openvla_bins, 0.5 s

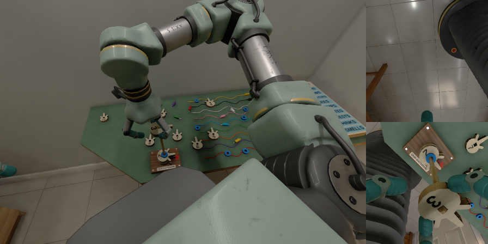R -94 27 454, 5 62 79, 87 -41 27, 52, tips 0 -33 138, 31 16 139, -31 16 139. L -381 122 233, 0 64 77, 83 -43 36, 142, tips 0 82 147, 71 -41 147, -71 -41 147. Base. Head -34 50. Camera 598, 0 -64 -77

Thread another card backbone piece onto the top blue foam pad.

129 146 151 153 162 100 67 128 128 128 128 128 128 128 128 128 128 128 128 128 128 128 255 128 128 128 128 128 128 128 128 128 128 128 128 128 128
